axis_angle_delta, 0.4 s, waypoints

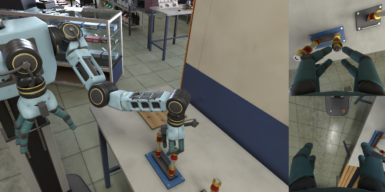R 412 -9 392, 0 0 -100, 0 100 0, 112, tips 19 -66 131, 19 66 131, -19 66 131, -19 -66 131. L 566 359 192, 0 0 -100, 88 -47 0, 23, tips 19 20 131, 19 -19 131, -19 -20 131, -19 20 131. Base. Camera 883 -94 802, -60 57 -57, 67 74 3

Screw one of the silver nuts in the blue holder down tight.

right position: 0.0 0.0 0.0
left position: 0.0 -0.1 -0.6; rotation: 0.33 -0.93 0.18 0.2; gripper: 0.0; thumb: 0.0 -0.8 -0.1; index: 0.0 0.9 -0.1; middle: 0.0 1.0 -0.1; ring: 0.0 -0.9 -0.1
base: 0.0 0.0 0.0
